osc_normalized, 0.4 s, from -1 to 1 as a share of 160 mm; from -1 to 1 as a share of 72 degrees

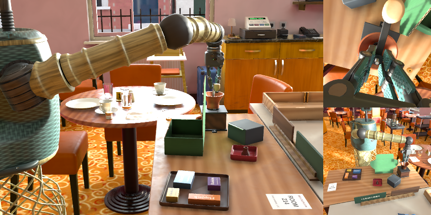R 895 -23 1012, 1 0 -100, -92 40 -1, 18. Base. Camera 17 -1481 1408, 37 88 -29, 92 -39 -2

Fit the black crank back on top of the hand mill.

[-0.003, 0.001, -0.003, 0.000, 0.000, 0.000, 0.29, 0.000, 0.000, 0.000]
